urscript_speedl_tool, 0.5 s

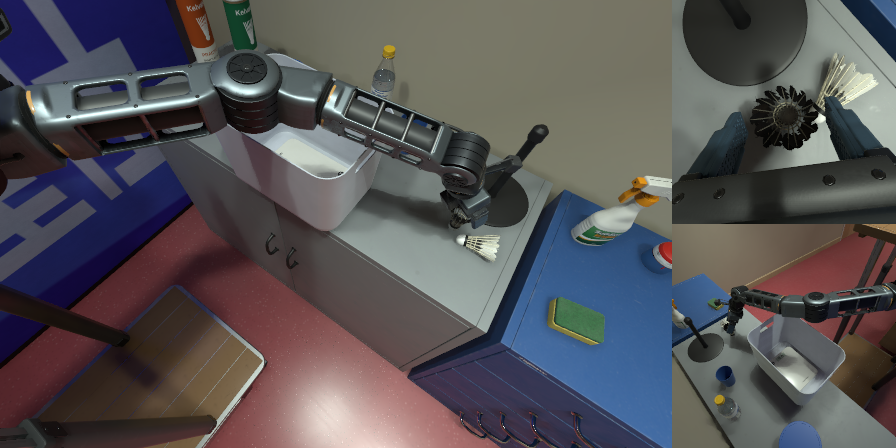R 315 580 394, 42 89 18, 39 0 -92, 80. Camera 1538, 3 86 51, 100 -3 0

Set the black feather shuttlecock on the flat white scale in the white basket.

speedl(in_tool([-0.006, 0.000, 0.038, 0.00, -0.01, 0.00]), a=5)
rq_move(46)
